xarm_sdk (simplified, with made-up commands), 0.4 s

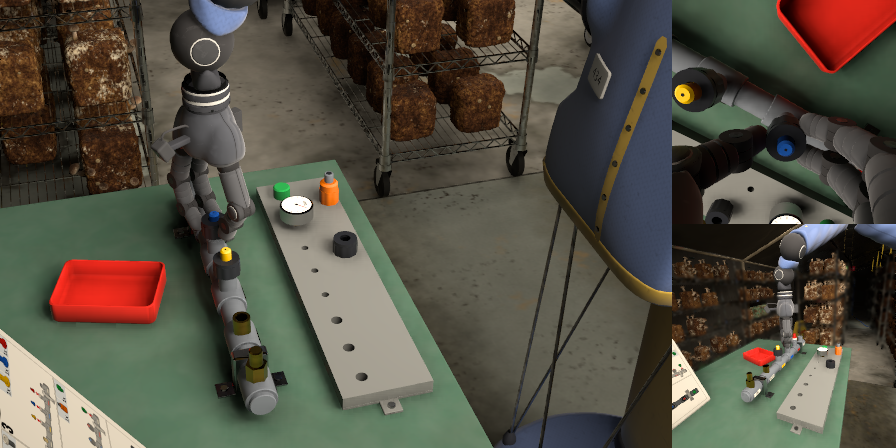R 709 -36 84, 0 1 -100, 48 -88 0, 24, tips 0 -25 176, 15 22 177, -15 22 177. Camera 832 1075 862, -21 -79 -58, -97 25 1
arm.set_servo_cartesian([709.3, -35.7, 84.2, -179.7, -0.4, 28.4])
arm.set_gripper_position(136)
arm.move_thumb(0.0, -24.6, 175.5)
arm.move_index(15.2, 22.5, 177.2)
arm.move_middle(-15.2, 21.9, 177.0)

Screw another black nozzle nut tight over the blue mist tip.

arm.set_servo_cartesian([711.5, -34.6, 86.0, -179.1, -0.2, -18.3])
arm.set_gripper_position(52)
arm.move_thumb(0.0, 0.4, 165.5)
arm.move_index(15.2, 3.7, 170.2)
arm.move_middle(-15.2, 3.9, 171.0)
